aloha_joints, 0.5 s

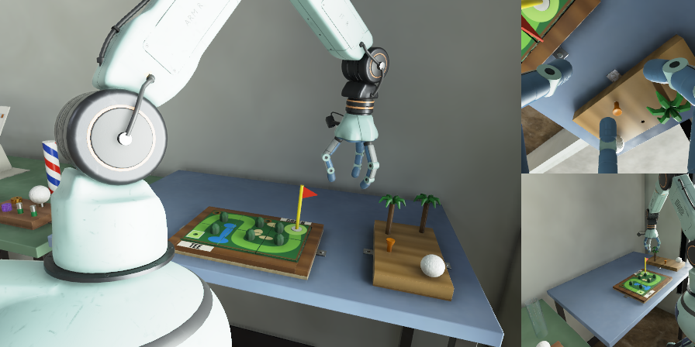R joints 53 28 96 10 51 30, 305 -413 168, 2 1 -100, 2 -100 -1, 69, tips 0 -43 147, 37 21 146, -37 21 147. Torso joints 269. Base. Camera -491 -199 410, 96 0 -29, 1 -100 4
[0.931, 0.489, 1.675, 0.176, 0.891, 0.518, 0.48, 0.000, -0.043, 0.147, 0.037, 0.021, 0.146, -0.037, 0.021, 0.147, 0.269, 0.000, 0.000, 0.000]

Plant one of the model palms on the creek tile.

[1.025, 0.748, 1.359, 0.163, 0.962, 0.195, 0.49, 0.000, -0.043, 0.147, 0.037, 0.021, 0.146, -0.037, 0.021, 0.147, 0.269, 0.000, 0.000, 0.000]
